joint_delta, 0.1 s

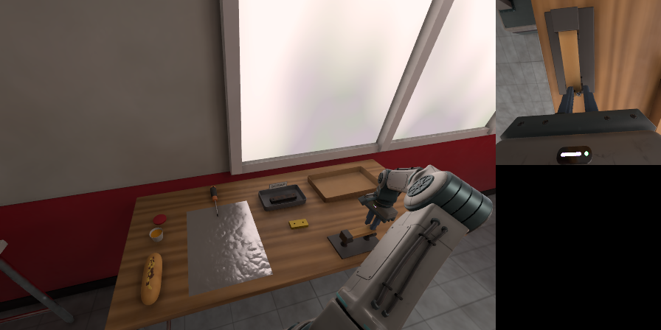R joints 73 55 29 77 -28 57 52, 397 -510 87, -2 2 -100, 100 -1 -2, 18. Torso joints 599. Base. Camera 8 125 768, 78 -24 -57, -29 -96 0

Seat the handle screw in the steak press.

B500500500
